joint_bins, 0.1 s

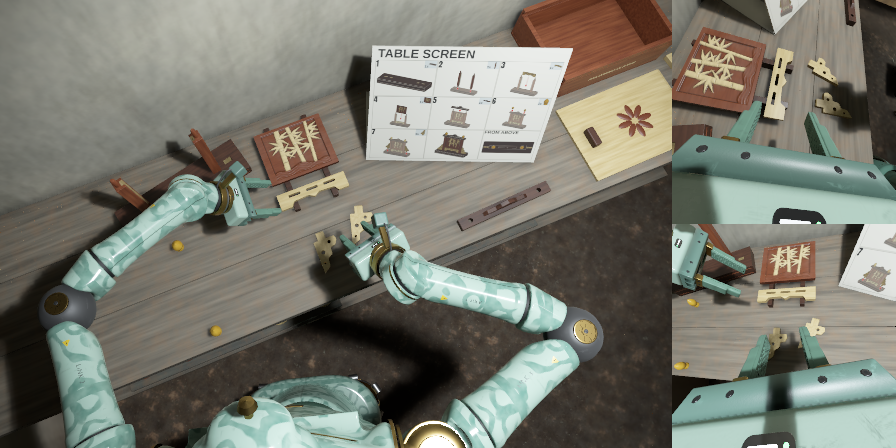R joints 90 64 -83 135 -144 70 31, 487 -173 182, 59 36 -72, 49 -87 -3, 42. L joints 91 26 -94 76 126 -49 155, 606 5 111, 16 -69 -70, -97 -26 3, 61. Torso joints 289. Base. Camera 233 -112 1212, 26 -2 -96, -10 -100 0

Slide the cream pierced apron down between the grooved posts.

127 129 128 129 127 127 128 98 127 127 128 127 128 128 127 142 128 128 128 128
